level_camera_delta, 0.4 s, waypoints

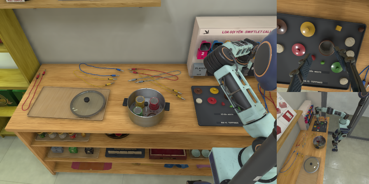R 545 884 865, 0 100 0, 94 0 34, 65. Base. Camera 1006, -2 73 68, 100 3 0

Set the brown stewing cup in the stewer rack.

R512503501501500499500 B500500500
